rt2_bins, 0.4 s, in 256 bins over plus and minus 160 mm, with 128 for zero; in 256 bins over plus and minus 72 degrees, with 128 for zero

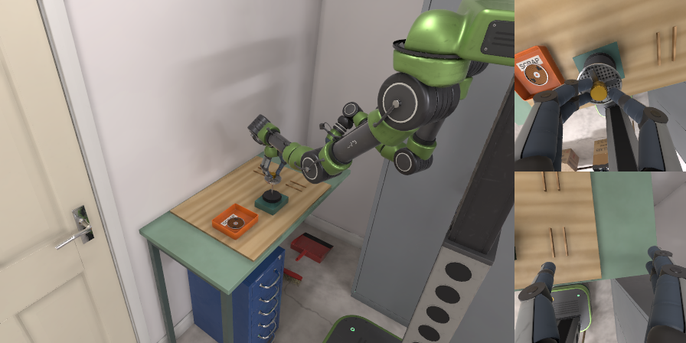R 531 -346 1024, 41 -11 -91, -3 -99 11, 126, tips 0 -75 145, 12 74 147, -12 74 146. L 607 -48 1029, 0 1 -100, -41 -91 -1, 23, tips 0 21 145, 12 -19 146, -12 -19 147. Base. Camera -57 962 1795, 50 -68 -53, -80 -60 2

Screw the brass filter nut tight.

0 128 128 128 128 128 128 0 128 128 128 128 128 128 128 128 128 129 129 128 128 128 213 206 128 128 129 128 127 128 128 127 128 128 128 128
